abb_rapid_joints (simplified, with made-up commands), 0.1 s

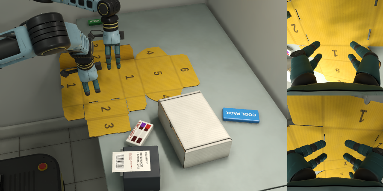R joints 114 13 -137 106 -72 34 161, 421 -18 61, 5 22 -98, -9 97 21, 39, tips 19 -27 112, 19 28 114, -19 28 114, -19 -28 114. L joints 64 30 -69 80 78 -82 -55, 532 99 73, -2 -26 -96, 16 95 -26, 72, tips 19 44 131, 19 -44 131, -19 -44 131, -19 44 131. Torso joints 678. Base. Camera 386 -1104 1003, 16 72 -68, 97 -22 -1
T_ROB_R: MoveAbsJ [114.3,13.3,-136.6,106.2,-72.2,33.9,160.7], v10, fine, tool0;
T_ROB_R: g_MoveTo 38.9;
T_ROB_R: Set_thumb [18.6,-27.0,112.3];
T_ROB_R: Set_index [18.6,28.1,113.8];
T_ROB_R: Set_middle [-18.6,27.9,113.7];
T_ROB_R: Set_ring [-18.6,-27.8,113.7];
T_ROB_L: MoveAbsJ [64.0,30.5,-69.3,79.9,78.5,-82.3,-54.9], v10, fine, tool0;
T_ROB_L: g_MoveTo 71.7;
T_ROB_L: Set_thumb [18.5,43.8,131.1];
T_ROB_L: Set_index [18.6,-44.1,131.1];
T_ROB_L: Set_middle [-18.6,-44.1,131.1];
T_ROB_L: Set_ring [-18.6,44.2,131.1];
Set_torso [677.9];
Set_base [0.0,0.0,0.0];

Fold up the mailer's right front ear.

T_ROB_R: MoveAbsJ [114.4,19.7,-137.7,111.2,-72.0,31.4,158.6], v300, fine, tool0;
T_ROB_R: g_MoveTo 30.6;
T_ROB_R: Set_thumb [18.5,-26.0,112.0];
T_ROB_R: Set_index [18.6,25.5,112.1];
T_ROB_R: Set_middle [-18.6,25.8,112.0];
T_ROB_R: Set_ring [-18.6,-25.8,112.0];
T_ROB_L: MoveAbsJ [64.0,30.2,-76.3,88.6,70.5,-86.5,-53.1], v400, fine, tool0;
T_ROB_L: g_MoveTo 71.3;
T_ROB_L: Set_thumb [18.5,43.8,131.2];
T_ROB_L: Set_index [18.6,-44.0,131.2];
T_ROB_L: Set_middle [-18.6,-44.0,131.1];
T_ROB_L: Set_ring [-18.6,44.1,131.2];
